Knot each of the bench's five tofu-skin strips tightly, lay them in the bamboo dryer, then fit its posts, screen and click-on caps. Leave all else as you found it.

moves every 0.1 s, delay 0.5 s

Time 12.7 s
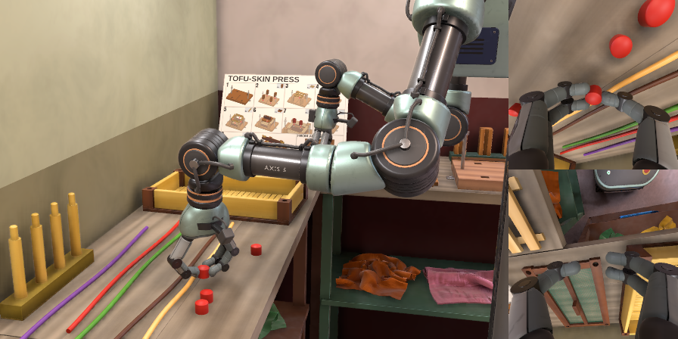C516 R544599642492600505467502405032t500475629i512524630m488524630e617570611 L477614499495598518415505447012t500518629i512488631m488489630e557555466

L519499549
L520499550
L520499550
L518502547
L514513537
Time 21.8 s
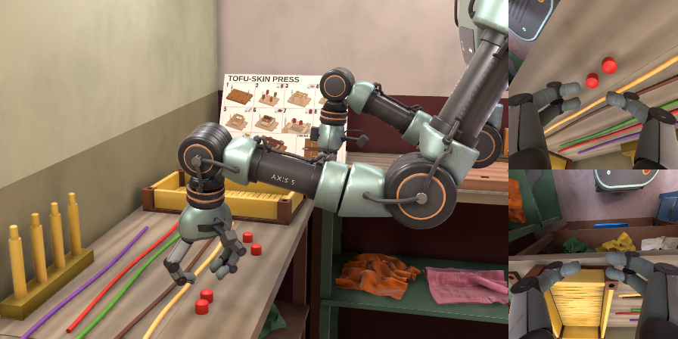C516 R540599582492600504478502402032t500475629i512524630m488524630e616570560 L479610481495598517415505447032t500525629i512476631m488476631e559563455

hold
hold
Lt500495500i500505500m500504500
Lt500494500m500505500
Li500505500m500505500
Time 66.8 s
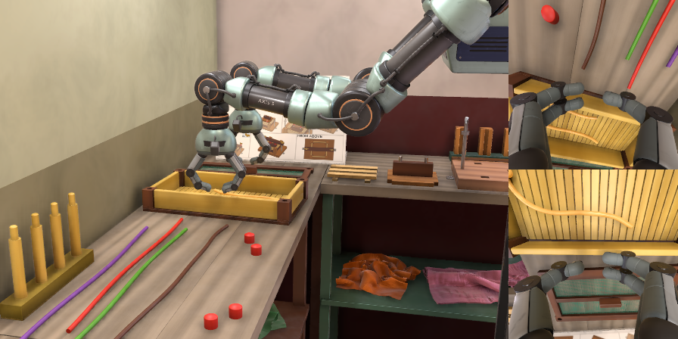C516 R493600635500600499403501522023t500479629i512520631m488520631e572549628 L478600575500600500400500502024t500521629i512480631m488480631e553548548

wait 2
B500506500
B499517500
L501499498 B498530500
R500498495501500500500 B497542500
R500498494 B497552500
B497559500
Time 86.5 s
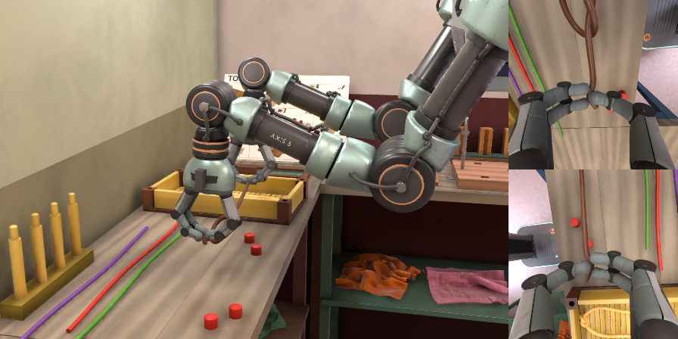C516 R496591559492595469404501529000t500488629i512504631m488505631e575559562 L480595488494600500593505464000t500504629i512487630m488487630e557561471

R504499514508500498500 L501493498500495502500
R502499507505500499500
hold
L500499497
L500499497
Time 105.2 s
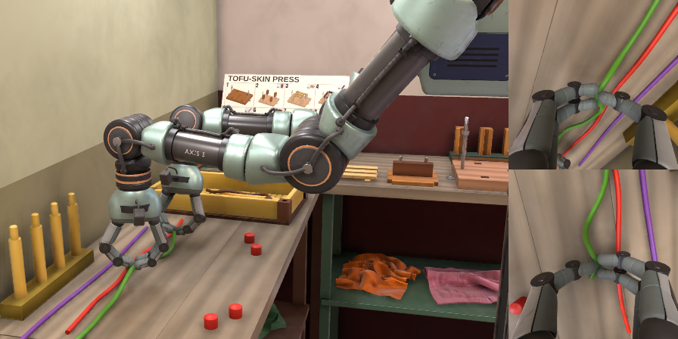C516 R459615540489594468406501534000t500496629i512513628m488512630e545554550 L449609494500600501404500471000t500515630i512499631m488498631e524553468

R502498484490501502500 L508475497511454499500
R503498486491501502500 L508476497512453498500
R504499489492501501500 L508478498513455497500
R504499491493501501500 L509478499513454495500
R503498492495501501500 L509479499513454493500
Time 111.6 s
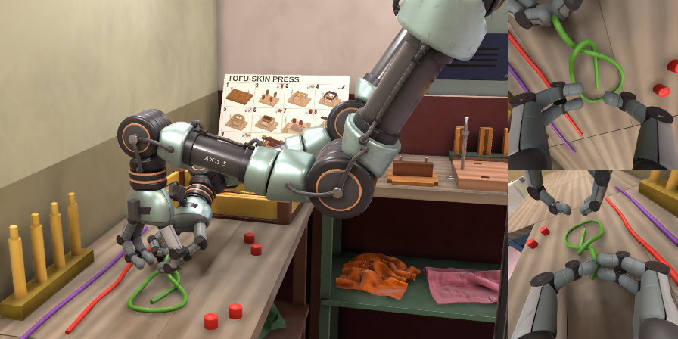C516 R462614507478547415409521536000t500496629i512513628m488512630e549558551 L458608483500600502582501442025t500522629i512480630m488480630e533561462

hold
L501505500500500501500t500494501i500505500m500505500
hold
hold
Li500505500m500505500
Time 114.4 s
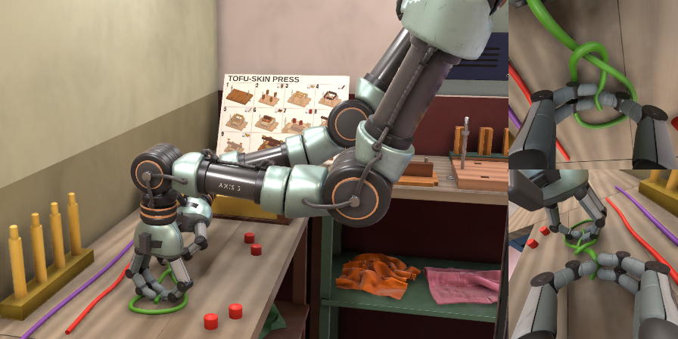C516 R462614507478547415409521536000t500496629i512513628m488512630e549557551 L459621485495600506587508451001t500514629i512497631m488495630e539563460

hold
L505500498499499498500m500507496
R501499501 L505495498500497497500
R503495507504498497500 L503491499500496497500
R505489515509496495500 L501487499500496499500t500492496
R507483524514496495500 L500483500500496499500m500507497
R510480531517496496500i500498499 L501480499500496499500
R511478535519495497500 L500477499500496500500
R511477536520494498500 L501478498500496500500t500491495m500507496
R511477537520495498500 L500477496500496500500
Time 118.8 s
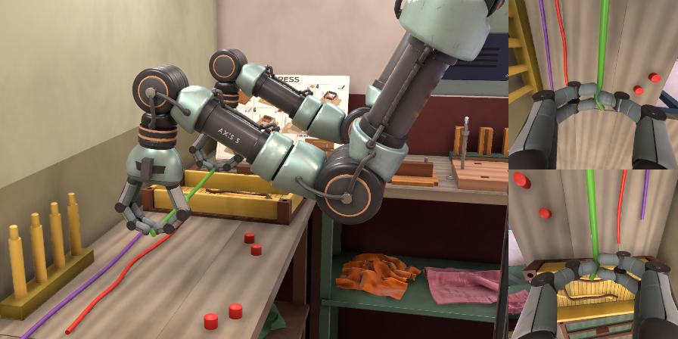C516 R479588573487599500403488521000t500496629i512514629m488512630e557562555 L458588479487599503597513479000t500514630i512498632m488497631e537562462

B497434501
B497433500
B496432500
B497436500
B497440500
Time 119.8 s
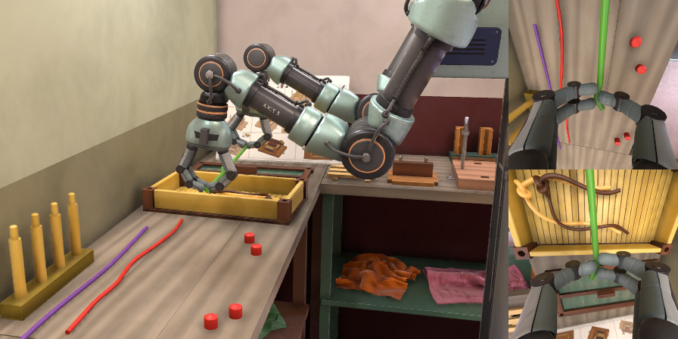C516 R496588633487599500403488521000t500496629i512514629m488512630e573562612 L475588539487599502597513479000t500514630i512498632m488497631e553562519

hold
hold
hold
hold
hold
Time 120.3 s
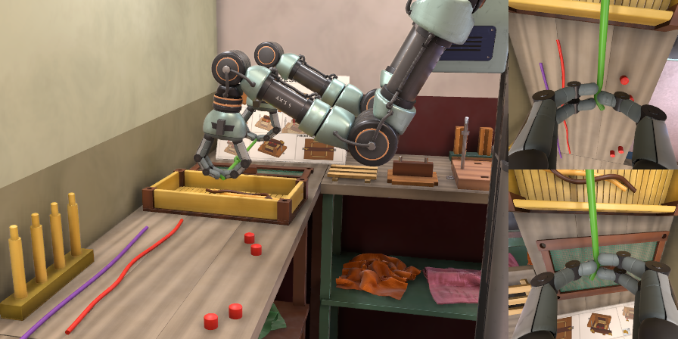C516 R501588653487599499403488521000t500496629i512514629m488512630e580562634 L481588559487599502597513479000t500514630i512498632m488497631e559562540

hold
hold
hold
L500500494
hold
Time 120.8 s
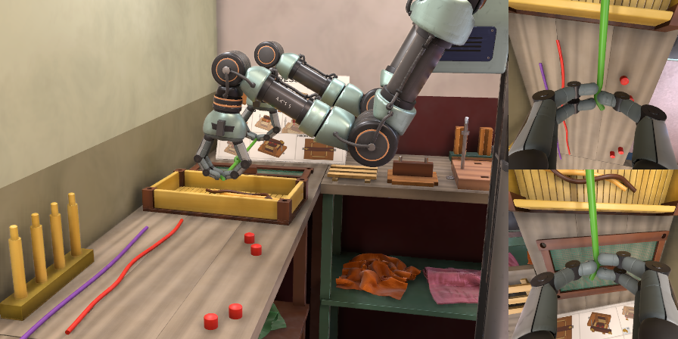C516 R501588652487599500403488521000t500496629i512514629m488512630e580562635 L481588558487599503597513479000t500514630i512498632m488497631e559562542

R501499500500500500500 L501499500500500500500
R506497496498497503500 L506500505504503500500
R513494490495494507500 L514501511510508500500
R517493480491492508500 L523503518514511498500
R515493471488491507500 L529504525516512496500
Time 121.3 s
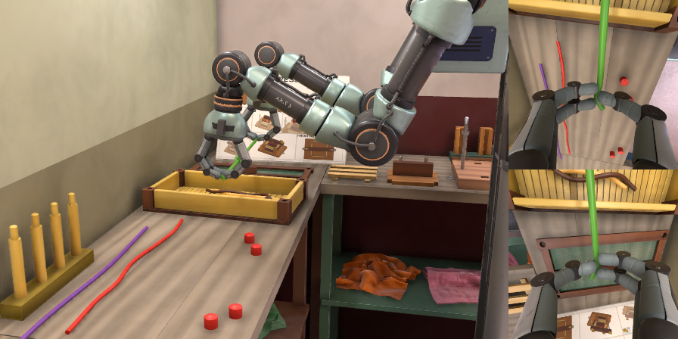C516 R501588653487599500403488521000t500496629i512514629m488512630e580562636 L481588559487599503597513479000t500514630i512498632m488497631e560562542

R500498470488491503500 L528506530516511493500
R481506473489491498500 L525508534516512491500
R467512478492491494500 L514510537515512489500
R463515482496491493500i500498499 L503512540514511488500
R464517485500492495500 L490513539509511489500
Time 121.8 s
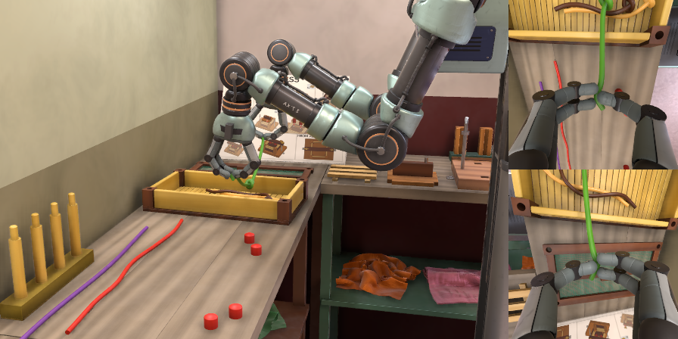C516 R506586647479597490403481514000t500496629i512513629m488512630e586565635 L487589565490598518594515471000t500514630i512498632m488497631e564564540

R467519488503492499500 L482514535502511492500
R468520490503492502500 L476516531497511498500
R468522492502492504500 L473518528495511505500
R469523494501492504500 L472519525494511510500
R471523494499492503500 L472519521495510512500
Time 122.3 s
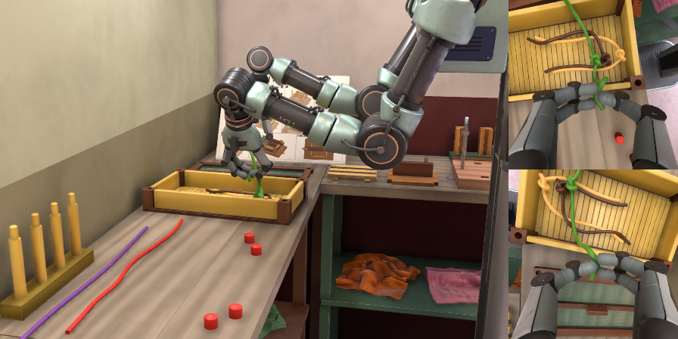C516 R494591634489596474401489500000t500496629i512512629m488512630e577560634 L495594585513589543589509455000t500514630i512498632m488497631e564564542

R474521495497492502500 L474518518497510513500
R478518496496492501500 L478515513498510512500
R487510498497494501500t500504496i500499500m500494498 L487509508499507508500t500493496i500505496m500504497
Rt500496499i500502501m500499499 L495503503500503504500t500498498i500496498m500496499
Rt500487500i500505502m500505500 Lt500504500i500486499m500488500
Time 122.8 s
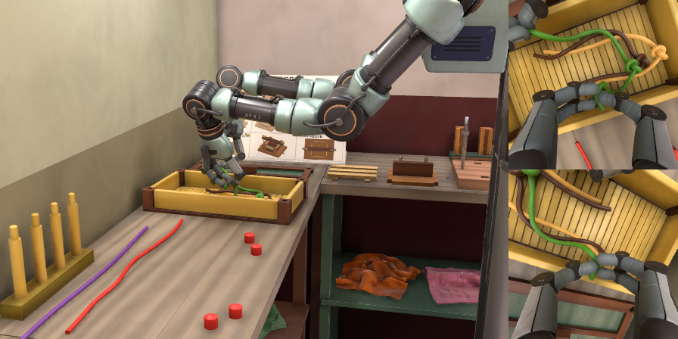C516 R476603629490596476402486484000t500496629i512512629m488512630e563550634 L481604600518592534577508437000t500514630i512498632m488497631e546552552

Rt500485501i500506502m500507501 Lt500506500i500484499m500486500
Rt500488501m500507501 Li500486500m500488501
Rm500503500 Li500493500m500494500
R501500500i500501500 Li500498500
hold
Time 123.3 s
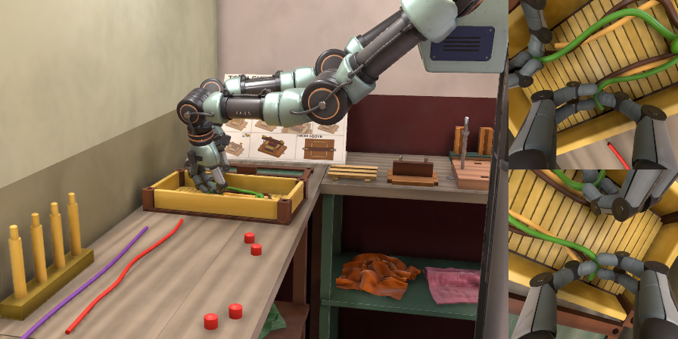C516 R468610628492595470404484475001t500494629i512513629m488512630e551538639 L472610605509595529567516428001t500514629i512496631m488494630e539544556

hold
hold
hold
hold
hold
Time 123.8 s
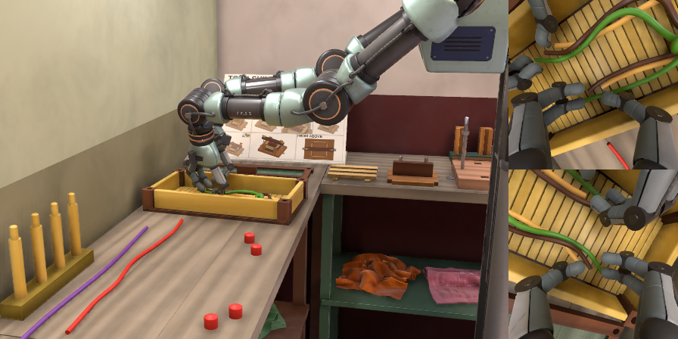C516 R468610628492595470404484475021t500480630i512518631m488518630e551538639 L472610605509595529567516428021t500520629i512481631m488482630e539544556

hold
hold
R502498499
hold
R503498499
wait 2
R501497499 L501497500
R502489499 L501487500497500499500
R503480501501501500500t500499500i500502500m500502500 L501476499495503498500
R510474506505509497500 L500473494495517502500
R518473511510518494500 L499478488496532507500t500501500i500499500m500498500
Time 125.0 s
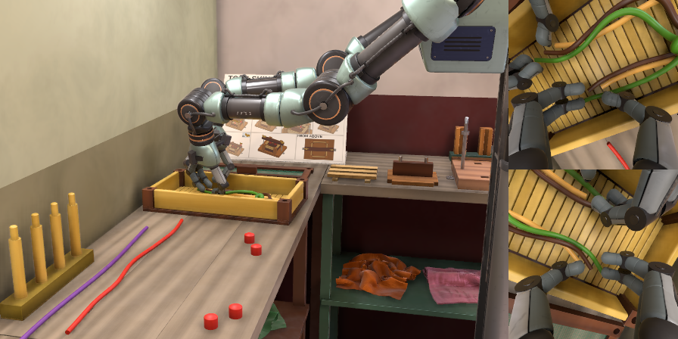C516 R468610627492595470404484475021t500480630i512518631m488518630e551538639 L472610605509595529567516428021t500520629i512481631m488482630e539544556

R526483516513524492500 L499486484496541508500
R530494520514526491500 L498492483496545508500
R526501518512523492500 L497496483496545507500i500499500
R519502515510518493500 L497498483496546506500
R511501508506510496500 L498500483498546506500
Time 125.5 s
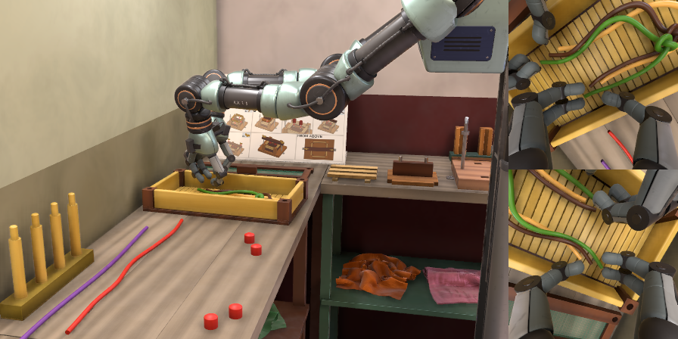C516 R469603629492596474403486480023t500479630i512520631m488519630e554542637 L472603604511597523559512421021t500520629i512481631m488482630e538542558

R505499502502504498500 L498500483499547505500
L499500482500546505500
L498500482501546506500
L499501482501545505500
R500499500 L498500482500546504500
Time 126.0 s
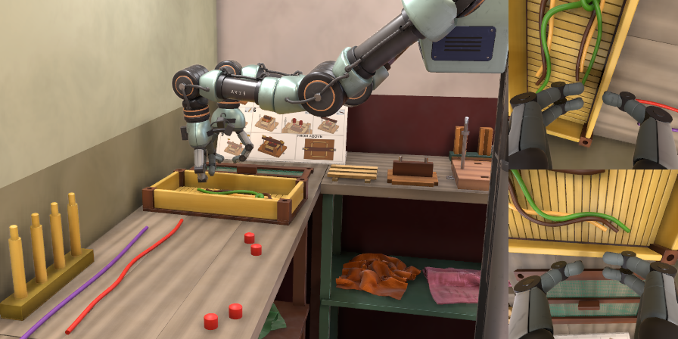C516 R482600638499600497402499519024t500479630i512520631m488520630e562549632 L470599595510599507484509402023t500521629i512480631m488480630e537540558

L497500482500546503500
R501499500 L498501484500543503500
L499500490500527502500
hold
hold
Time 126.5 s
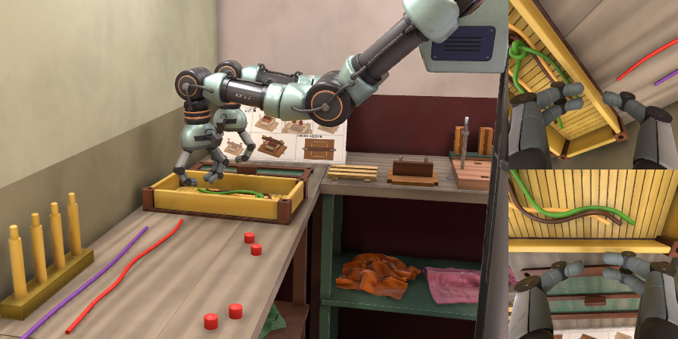C516 R483600639501600499403501523024t500479630i512520631m488520630e562549631 L468600586503600502415504447024t500521629i512480631m488480630e541546556

hold
hold
hold
R500500500
hold
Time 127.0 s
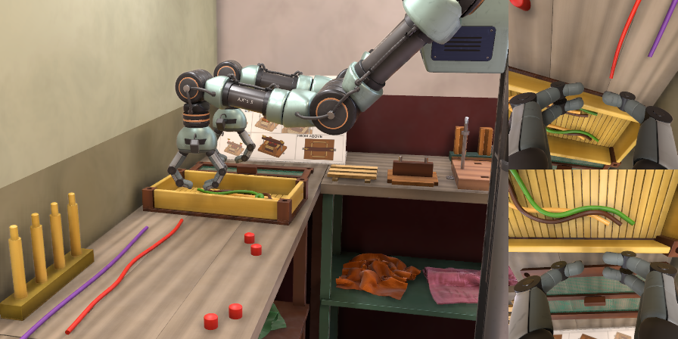C516 R483600639501600499403501523024t500479630i512520631m488520630e562549631 L467600579500600500400500502024t500521629i512480631m488480630e542548552

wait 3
B501506500
B503517500
B505531500
B507542500
R499498494 B509551500
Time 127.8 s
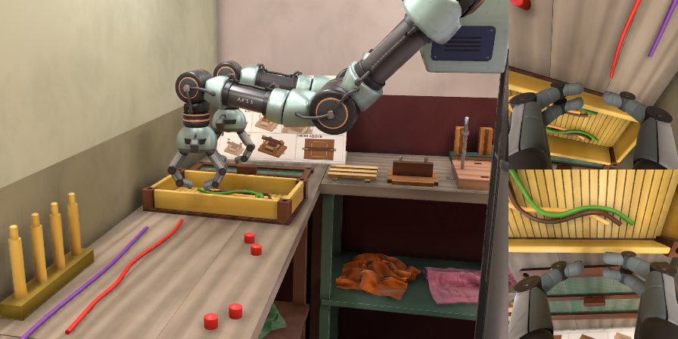C516 R483600639501600499403501522024t500479630i512520631m488520630e561549632 L467600580500600500400500502024t500521629i512480631m488480630e542548552

B511559500
B511563500
B511565500
B511564501
B510561501
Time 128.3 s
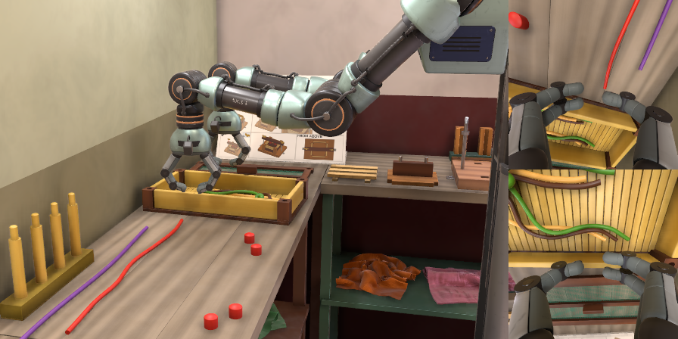C516 R479600629501600499403501523024t500479630i512520631m488520630e557549621 L463600570500600500400500502024t500521629i512480631m488480630e538548542

B509554500
B508547500
L502498502499500500500 B507539500
B505527500
L502498502 B503514500
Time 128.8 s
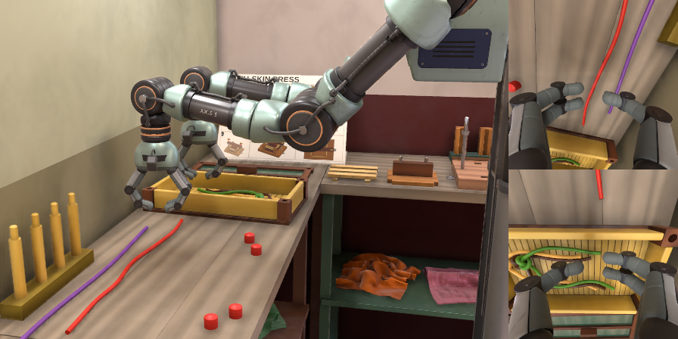C516 R465600597501600499403501522024t500479630i512520631m488520630e544549590 L450600538500600500400500502024t500521629i512480631m488480630e525548511

hold
hold
hold
hold
hold
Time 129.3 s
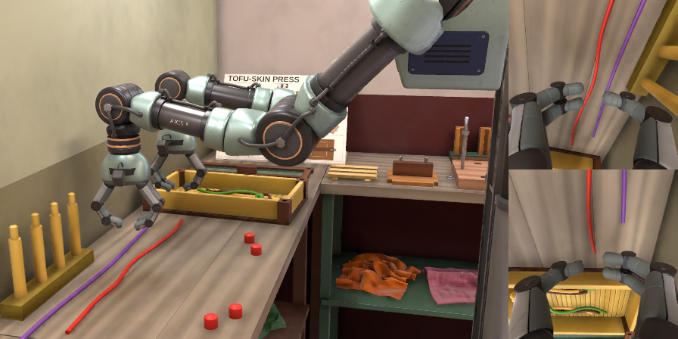C516 R456600575501600499403501522024t500479630i512520631m488520630e535549568 L440600515500600500400500501024t500521629i512480631m488480630e516548489

hold
hold
hold
hold
R501505500 L502505500
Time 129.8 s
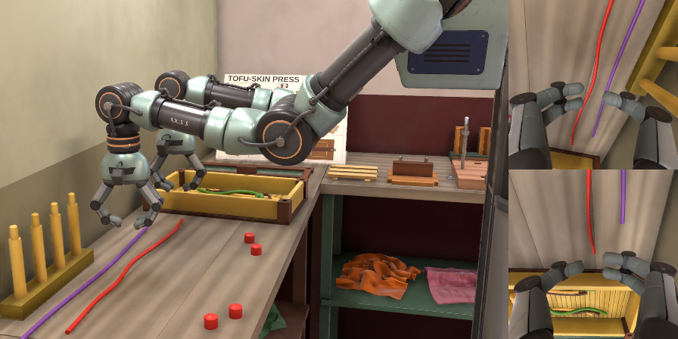C516 R456600575501600499403501522024t500479630i512520631m488520630e535549567 L440600516500600500400500502024t500521629i512480631m488480630e515548489

R501510499 L502510499
R501513499501500501500 L502513498
R501512500 L501512499
R502507500 L502507499
hold
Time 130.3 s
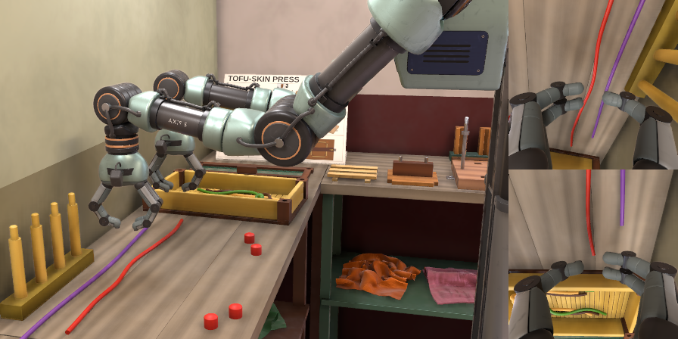C516 R456600575501600499403501522024t500479630i512520631m488520630e534549567 L440600515500600500400500501024t500521629i512480631m488480630e515548488

hold
hold
hold
R502507499499496501500 L502507500500503500500
R503517499498493503500 L503517500500506499500
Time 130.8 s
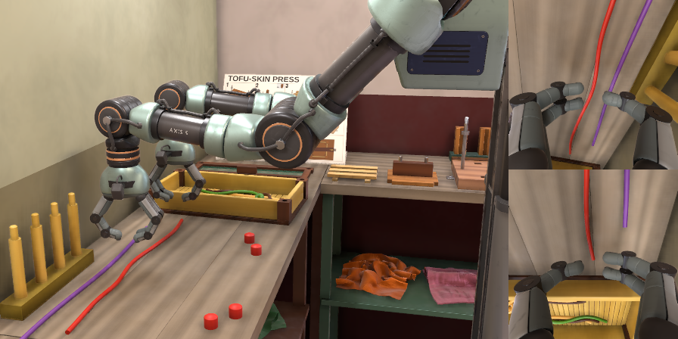C516 R455606575500600500403500522024t500479630i512520631m488520630e535550567 L440606515500600500400500501024t500521629i512480631m488480630e516549487

R504526499499492504500 L504526499500508498500
R503529499500493505500 L503529499500507498500
R502528498 L503528499500504499500
R501522499501499502500 L502522499
R501510499 L501510499
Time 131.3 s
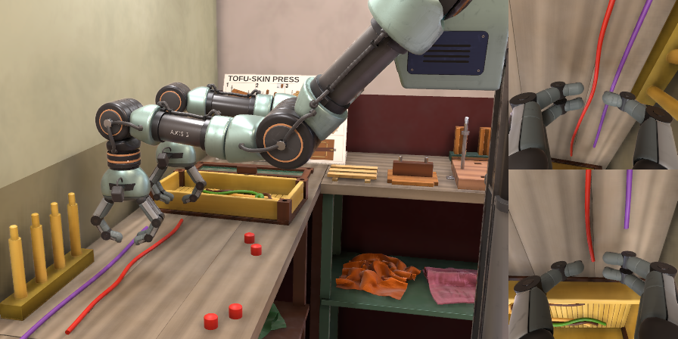C516 R456608574499600499402499519024t500479630i512520631m488520630e536550567 L441608515500600500400500504024t500521629i512480631m488480630e516549487

hold
R501503500t500504501i500495500m500495500 L502504499t500495501i500505500m500505500
R500503500 Lt500495501
Ri500495500m500495500 Li500505500m500505500
Rt500502502i500495500m500495500 Lt500496500i500505500m500505500
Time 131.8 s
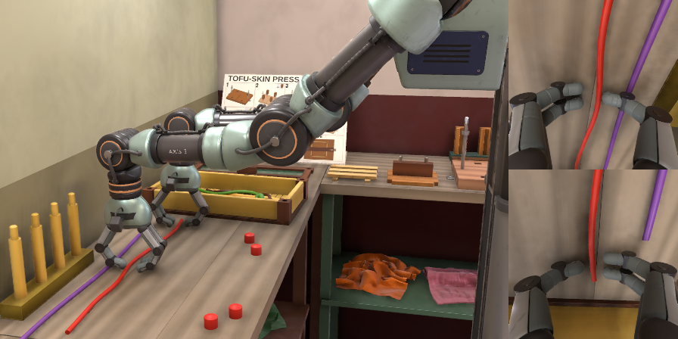C516 R456621574493600499401494511024t500479628i512520631m488520630e539553568 L441621515502600500401502512023t500520628i512480631m488480630e513548486

Ri500495500m500495500 Lt500496500i500505500m500505500
Rt500497502i500495500 Li500505500m500505500
Ri500495500m500495501 Lt500496500i500505500m500505500
Ri500495500 Lt500496500i500505500m500505500
Ri500495500m500495500 Li500505500m500505500
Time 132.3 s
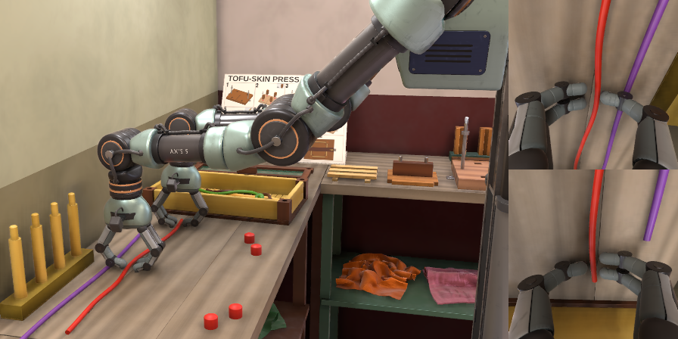C516 R456621574493600499401493511015t500484628i512515631m488515630e539553568 L441621515501600500401501512016t500518630i512485631m488485630e513548486

Ri500495500m500495500 Lt500497500i500505500m500505500
Ri500495500m500495500 Lt500496500i500505500m500505500
Ri500495500m500496500 Lt500501500i500505500m500505500
Ri500495500m500496500 L503504499i500505500m500505500
Rt500502501i500499500m500499500 Li500501500m500506500
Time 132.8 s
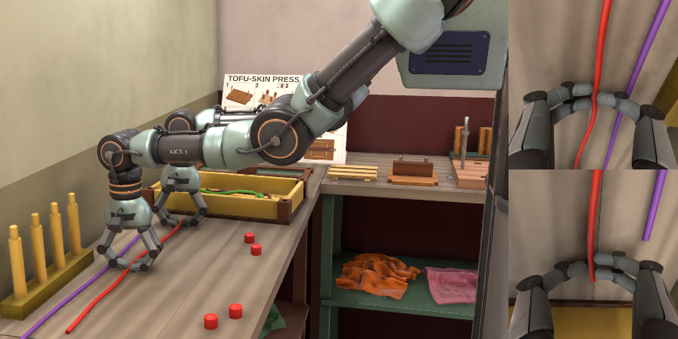C516 R456621574493600499401493511009t500483628i512508631m488509630e539553568 L441621515502600500401502512004t500513629i512492630m488492630e513548486

Rt500506499i500497498m500498498 Lt500497499i500501499m500501499
Rt500509497i500495496m500495497 Lt500493498i500503498m500503498
Rt500509497i500493496m500494497 Lt500490496i500506496m500505496
Lm500506496
hold
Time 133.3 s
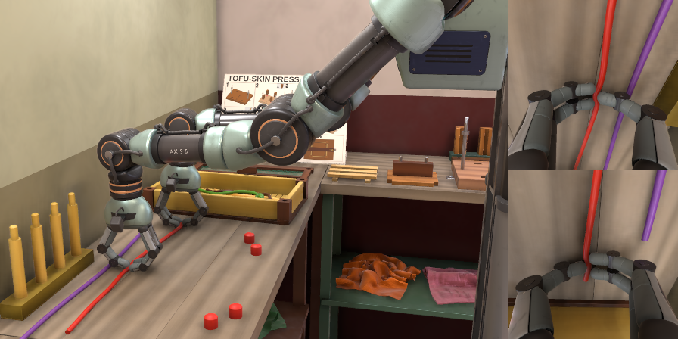C516 R456621574493600499401493511003t500483628i512503631m488503630e539553568 L442621515502600500401502512002t500515629i512495631m488495631e513547486

Rm500494497
hold
Rt500508497
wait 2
R501492491494502500500 L503497497500494501500
R500482481488504500500 L505490494500487502500
R498479472484507501500m500493496 L506479492500480502500t500492496
R499485465481508501500t500508496i500492496 L507472490500475501500
R499493459477509500500 L507468489500470500500
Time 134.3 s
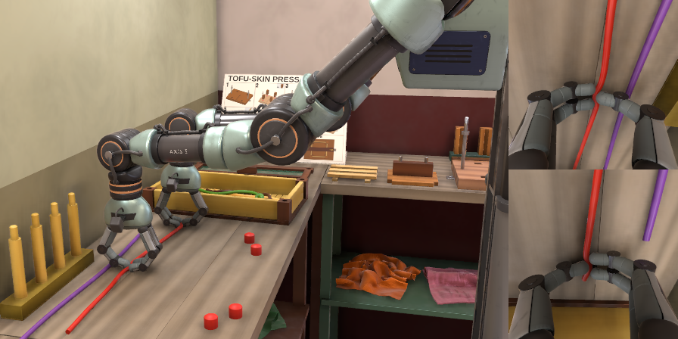C516 R456621574493600499401493511001t500486628i512503631m488503630e539553568 L441621515502600500401502512001t500513629i512495630m488495630e513547486

R498497458475510500500 L507467489500467500500m500507497
R498499460475510500500m500492496 L507466490501462500500
R500500464477508499500 L508467491503457500500i500507496
R501500470479506500500 L509468493505454501500m500507496
R501499475483505500500i500492495 L510471495507454501500
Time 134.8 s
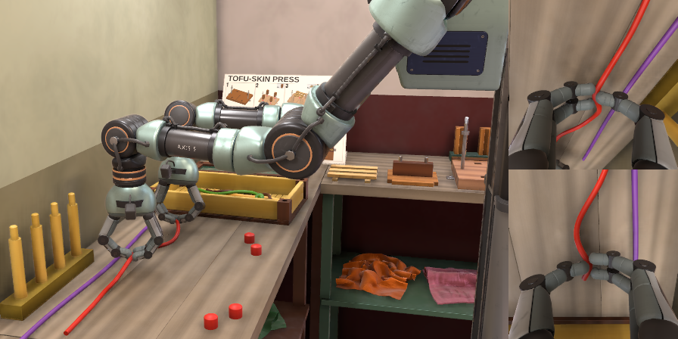C516 R455615560491596474403497523000t500486629i512503631m488504631e540554567 L444613511500600500402500480000t500512629i512494631m488495630e519553485

R502499481487504500500t500509495 L509473496508454501500
R503499483489503501500 L508474496510453501500
R503499487491502501500 L508476498512454500500
R504498489493501501500 L509477499513453499500
R503497491494501501500 L509479499513455497500
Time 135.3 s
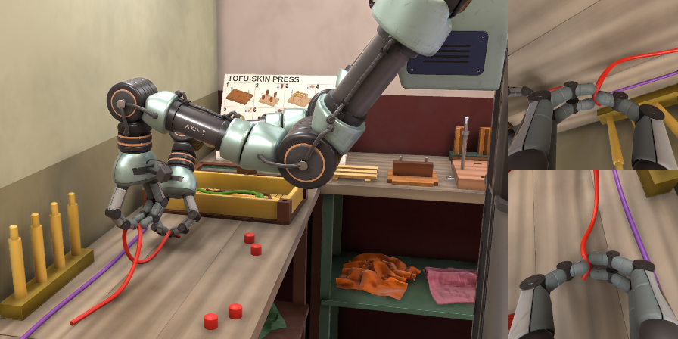C516 R455614540487578439407511535000t500486629i512502631m488503631e541554569 L447595507497600505442502419000t500512629i512495631m488495631e523556483

R504498492495501501500 L508479499514455496500
R504499493495501501500 L508480499515454494500
R504499493495500501500 L508482499514456493500
R504500494495500500500 L508485499514456492500
R504500495495501500500 L508487499514456491500
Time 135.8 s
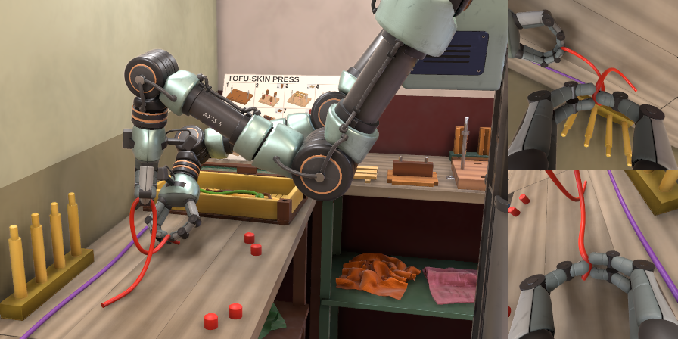C516 R456614532483567427409517537000t500486629i512502631m488503631e543556569 L451583506486597518522521405000t500512629i512495631m488495631e529560480

R503499495494501500500 L508492497514456490500
R503499494495500501500 L508497497512457488500
R502499494495500502500 L507503496511457486500
R502499493496501502500 L506510495509457484500
R502499494496501502500 L505522492506458483500
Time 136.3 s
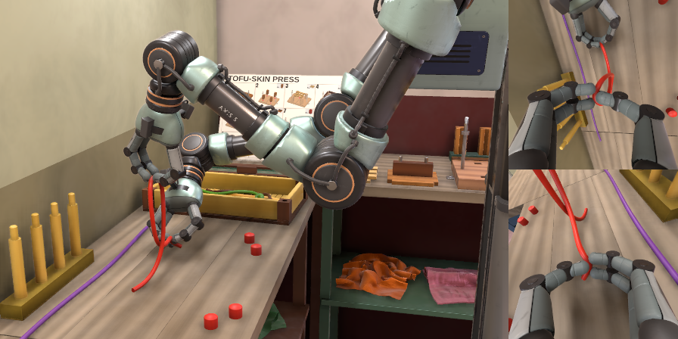C516 R457613528482559422409520536000t500486629i512502631m488503631e544557568 L455573506477593529585534460000t500512629i512495631m488495631e533563478

R501499494497501501500 L504533491502461482500
R500500496498500501500 L502540491496468483500
R499500497498500501500 L500542491491474483500
R499499498498500501500 L497543491489476485500t500492495
R500499499499500501500 L495542490489477489500
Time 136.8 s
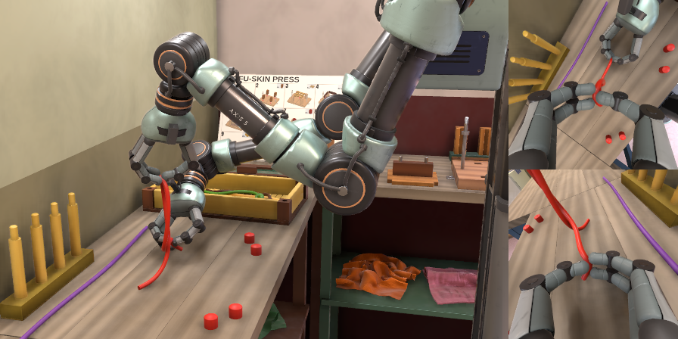C516 R458613525480552417409521535000t500486629i512502631m488503631e545557568 L458575503477593528592511539000t500512629i512495631m488495631e537564476

R500499498499501501500 L491541488491478493500
R501499497499501501500 L485537485494479496500
L477530484497482499500
R501499499499500500500 L472525483499485500500
R501499500499500499500 L477520487500490501500
